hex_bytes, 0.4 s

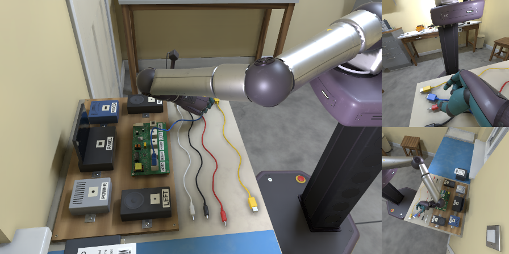R 62 606 790, 25 72 64, 93 2 -38, 17, tips 15 25 124, 15 70 125, 7 43 74, -10 40 66, -22 39 59. Base. Camera 656, 2 68 74, 100 -3 0

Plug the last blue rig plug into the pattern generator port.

80E7F780E7F98117F2D47800800800800800800800800800800800800800800800800800800
